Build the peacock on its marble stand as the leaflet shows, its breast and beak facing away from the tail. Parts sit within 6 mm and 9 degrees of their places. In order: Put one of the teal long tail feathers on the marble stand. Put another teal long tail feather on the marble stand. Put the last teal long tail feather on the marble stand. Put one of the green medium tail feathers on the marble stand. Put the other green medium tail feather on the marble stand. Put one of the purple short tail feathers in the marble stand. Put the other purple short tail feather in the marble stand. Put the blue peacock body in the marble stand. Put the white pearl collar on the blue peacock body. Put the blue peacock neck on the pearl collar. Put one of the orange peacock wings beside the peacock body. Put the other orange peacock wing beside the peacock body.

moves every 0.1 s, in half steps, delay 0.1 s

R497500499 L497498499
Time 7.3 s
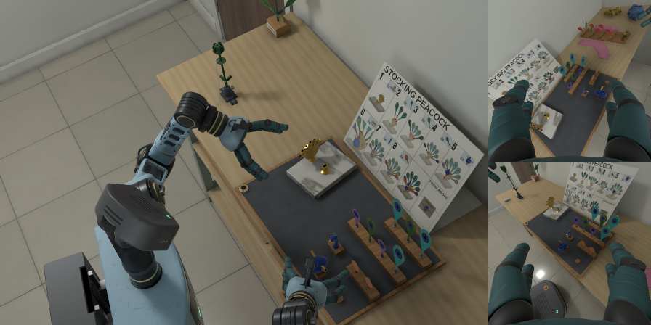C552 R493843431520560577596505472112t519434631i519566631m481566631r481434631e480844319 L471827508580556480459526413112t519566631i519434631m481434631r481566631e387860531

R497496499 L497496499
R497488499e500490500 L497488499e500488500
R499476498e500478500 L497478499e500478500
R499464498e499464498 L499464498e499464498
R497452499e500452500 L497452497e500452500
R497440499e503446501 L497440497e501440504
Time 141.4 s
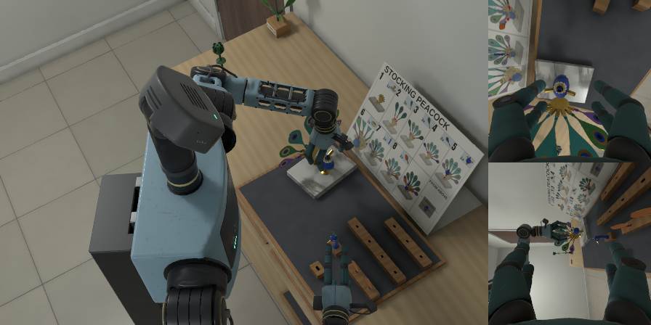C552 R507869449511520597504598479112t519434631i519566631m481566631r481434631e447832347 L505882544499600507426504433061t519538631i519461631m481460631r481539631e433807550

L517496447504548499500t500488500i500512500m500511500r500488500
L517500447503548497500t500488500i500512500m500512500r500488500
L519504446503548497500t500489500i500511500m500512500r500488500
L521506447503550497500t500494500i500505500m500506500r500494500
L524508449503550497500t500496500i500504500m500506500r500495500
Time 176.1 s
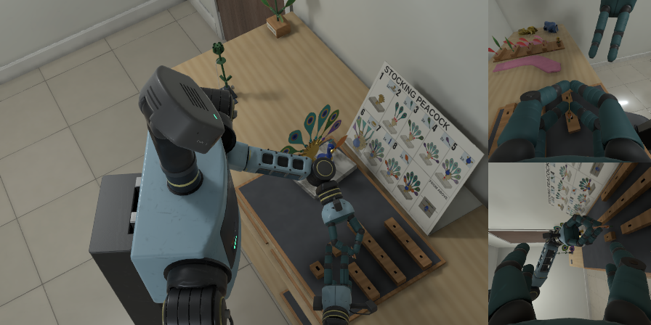C552 R507869449511520597504598479112t519434631i519566631m481566631r481434631e447832347 L515888475527545415404513476000t519507631i519494630m481492631r481507631e431830523

L458482572530538495500
L458484574530538495500
L458486574530538495500
L458488574530536497500
L458488574532536496500
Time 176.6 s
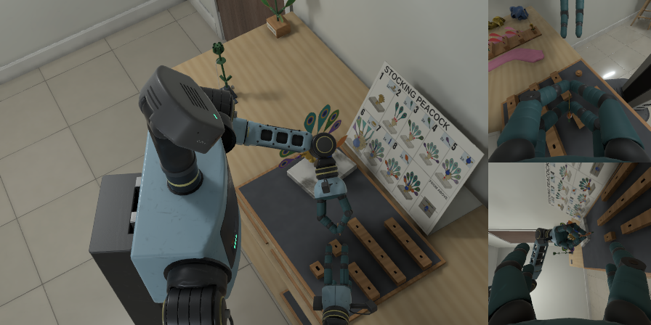C552 R507869449511520597504598479112t519434631i519566631m481566631r481434631e447832347 L506886491508563423402519506000t519507630i519493630m481492631r481507631e431822535

L460490573532536496500
L460492573532538496500
L460494571530538497500
L460496571531538499500
L461498571531536499500
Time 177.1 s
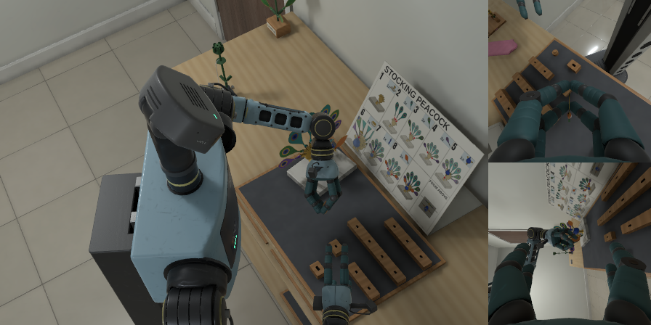C552 R507869449511520597504598479112t519434631i519566631m481566631r481434631e447832347 L498885507492579439408517535000t519507630i519493630m481492631r481507631e431813545

L463498570533536498500
L461500569533536498500
L460500567532536496500
L460502565532536496500
L462504566530534497500
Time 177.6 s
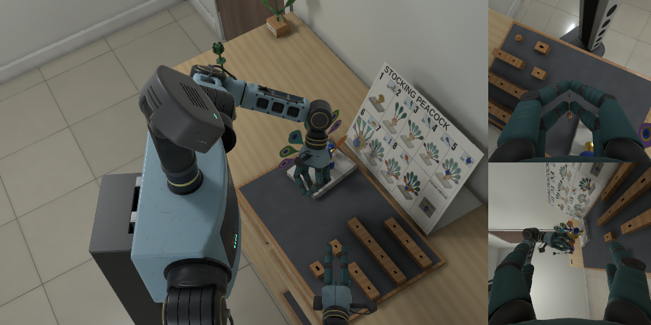C552 R507869449511520597504598479112t519434631i519566631m481566631r481434631e447832347 L490885522481591462421508561000t519507630i519493630m481492631r481507631e431804551

L462506566529532497500
L465508563525528499500
L468508558523524499500
L478510549516518499500
L487510538510512499500
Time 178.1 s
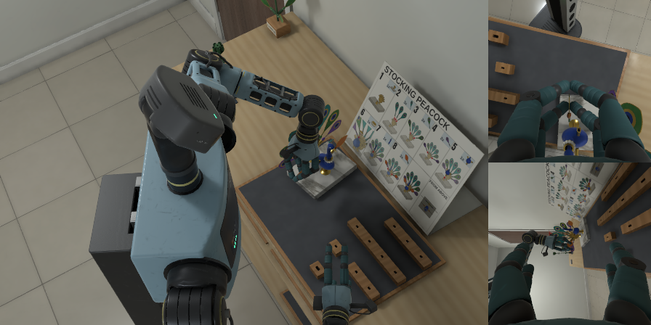C552 R507869449511520597504598479112t519434631i519566631m481566631r481434631e447832347 L484887537477596484435497576000t519507630i519493630m481492631r481507631e430797555

L495506523506506500500
hold
hold
hold
hold
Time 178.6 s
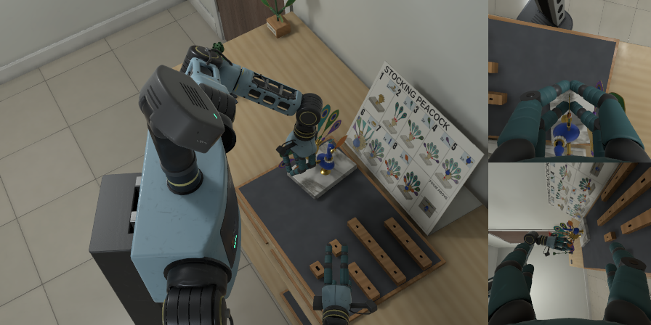C552 R507869449511520597504598479112t519434631i519566631m481566631r481434631e447832347 L483888541477597489438494579000t519507630i519493630m481492631r481507631e430797555

hold
hold
L497498497
hold
hold
L499498496
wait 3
L502500499
L507502502498498501500
L509504503
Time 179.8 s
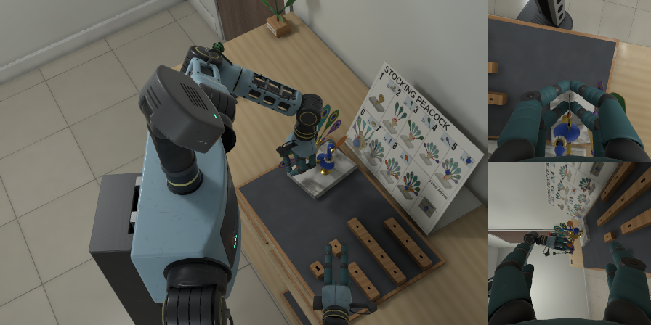C552 R507869449512520597504598479112t519434631i519566631m481566631r481434631e447832347 L483888541476597488438494578000t519507630i519493630m481492631r481507631e430797555

L510506505
L508506504
L506504505
L506504505
L506504505
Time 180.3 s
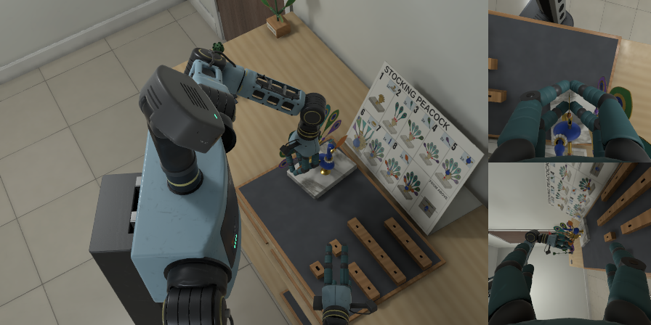C552 R507869449512520597504598479112t519434631i519566631m481566631r481434631e447832347 L485890542476596488438495578000t519507630i519493630m481492631r481507631e432799555

L506506505
L506506506
L509506508
L509506508
L508504506
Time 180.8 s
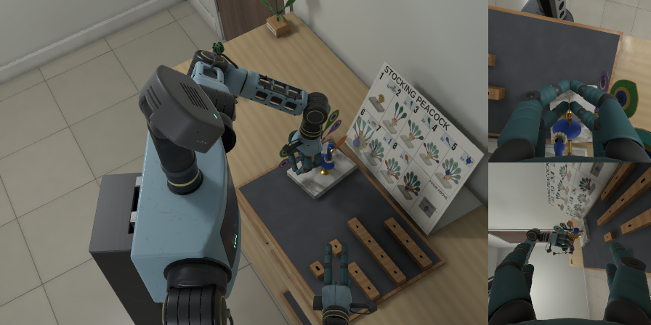C552 R507869449512520597504598479112t519434631i519566631m481566631r481434631e447832347 L487891544476596487438495578000t519507630i519493630m481492631r481507631e434800554

L506502505
hold
hold
hold
hold
hold
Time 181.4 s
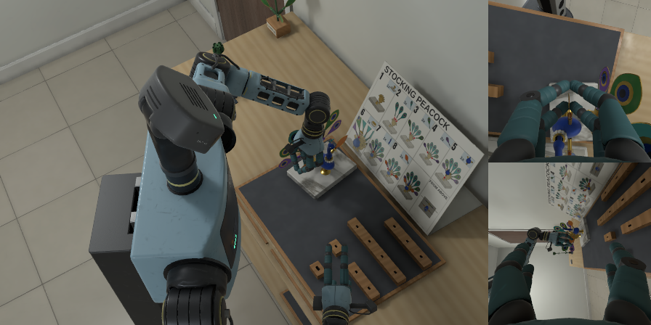C552 R507869449511520597504598479112t519434631i519566631m481566631r481434631e447832347 L488892544476596488438495578000t519507630i519493630m481492631r481507631e434801554

hold
L500500500
hold
hold
hold
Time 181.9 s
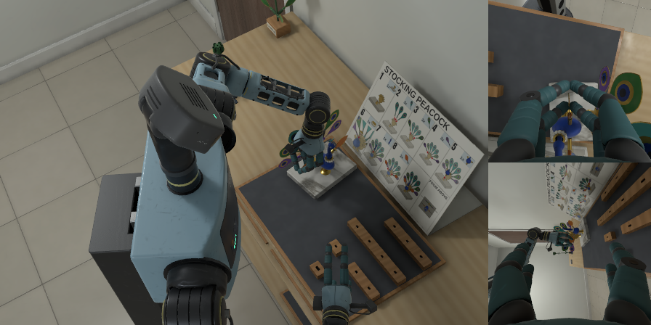C552 R507869449512520597504598479112t519434631i519566631m481566631r481434631e447832347 L488892545476596488438495578000t519507630i519493630m481492631r481507631e435801554

hold
hold
Lt500505501i500497501m500497500r500503500
Lt500521502i500480502m500481502r500520502
Lt500533501i500467501m500468501r500533501
L497498499t500531500i500467500m500468500r500533500
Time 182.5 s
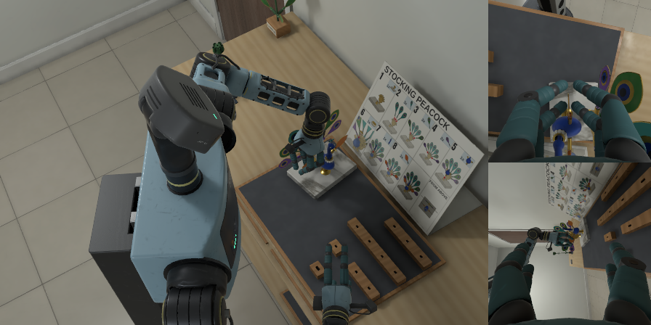C552 R507869449512520597504598479112t519434631i519566631m481566631r481434631e447832347 L488892545476596488438495578028t519524632i519479632m481479632r481521632e435801554

hold
Lt500508499
hold
hold
hold
hold
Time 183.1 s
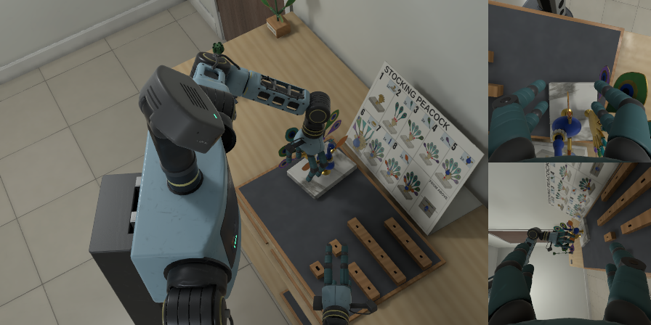C552 R507869449511520597504598479112t519434631i519566631m481566631r481434631e447832347 L488892545476596488438495578069t519543631i519457631m481457631r481543631e435801554

L499490498
L499480498
L502470499
L504464499
L508460493
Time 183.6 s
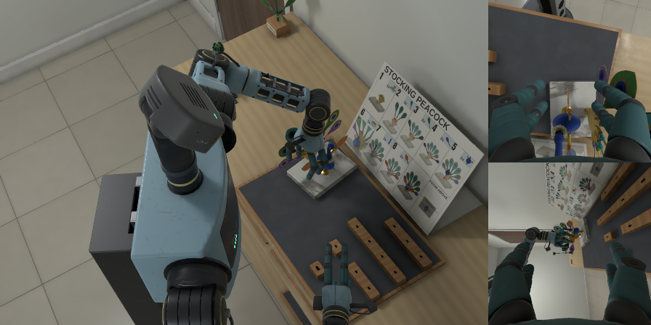C552 R507869449511520597504598479112t519434631i519566631m481566631r481434631e447832347 L489888545476596488438495578069t519543631i519457631m481457631r481543631e434799555

L510458486
L509452476496502499500
L507448468493506498500
L500450466491506499500
L490456468
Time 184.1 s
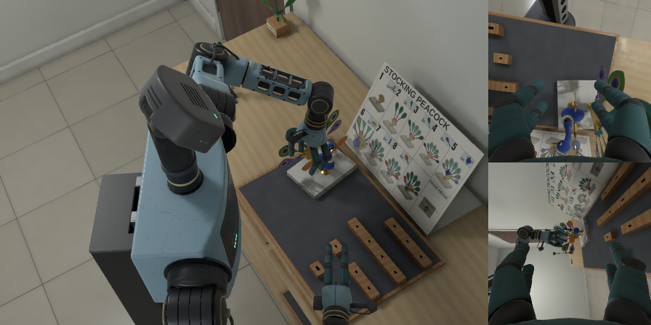C552 R507869449511520597504598479112t519434631i519566631m481566631r481434631e447832347 L491878541477596486439497580069t519543631i519457631m481457631r481543631e434795557

L476468470500500500500
L465480469507496502500
L461488468507494502500
L463492468505496503500
L470490470503498501500
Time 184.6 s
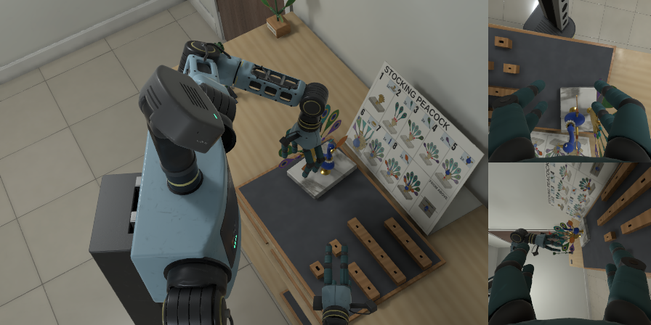C552 R507869449511520597504598479112t519434631i519566631m481566631r481434631e447832347 L485874535477596487438495578070t519543631i519457631m481457631r481543631e428793556

L477486474
L486486481
hold
hold
L499498498
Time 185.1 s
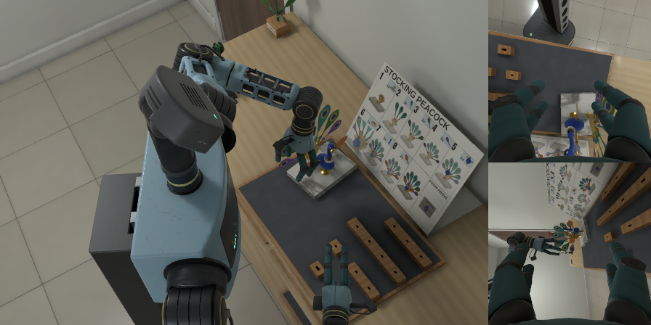C552 R507869449511520597504598479112t519434631i519566631m481566631r481434631e447832347 L482872531476596488438495578070t519543631i519457631m481457631r481543631e425793555

hold
hold
hold
hold
hold
hold
